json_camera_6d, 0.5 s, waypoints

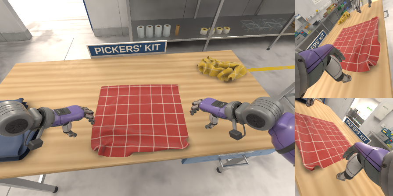R 214 85 561, -5 56 83, -59 -68 43, 60, tips 15 9 125, 21 84 125, 4 85 125, -12 85 122. L -250 115 540, 2 61 80, -69 59 -43, 60, tips 15 -9 124, 21 -84 125, 4 -84 126, -12 -85 122. Base. Head -5 52. Camera 1384, 0 -62 -79
{"right": {"position": [0.214, 0.085, 0.561], "rotation": [-0.803, 0.467, -0.369, -0.593, -0.682, 0.428], "gripper": 0.060, "thumb": [0.015, 0.009, 0.125], "index": [0.021, 0.084, 0.125], "middle": [0.004, 0.085, 0.125], "ring": [-0.012, 0.085, 0.122]}, "left": {"position": [-0.250, 0.115, 0.540], "rotation": [0.728, 0.538, -0.425, -0.686, 0.586, -0.431], "gripper": 0.060, "thumb": [0.015, -0.009, 0.124], "index": [0.021, -0.084, 0.125], "middle": [0.004, -0.084, 0.126], "ring": [-0.012, -0.085, 0.122]}, "base": [0.000, 0.000, 0.000], "head": [-0.086, 0.908]}

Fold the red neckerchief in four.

{"right": {"position": [0.213, 0.025, 0.603], "rotation": [-0.938, 0.272, -0.216, -0.348, -0.739, 0.577], "gripper": 0.061, "thumb": [0.015, 0.009, 0.124], "index": [0.021, 0.085, 0.125], "middle": [0.004, 0.085, 0.125], "ring": [-0.012, 0.085, 0.122]}, "left": {"position": [-0.277, 0.047, 0.588], "rotation": [0.958, 0.222, -0.183, -0.288, 0.755, -0.589], "gripper": 0.060, "thumb": [0.015, -0.009, 0.124], "index": [0.021, -0.085, 0.125], "middle": [0.004, -0.085, 0.126], "ring": [-0.012, -0.085, 0.122]}, "base": [0.000, 0.000, 0.000], "head": [-0.089, 0.906]}
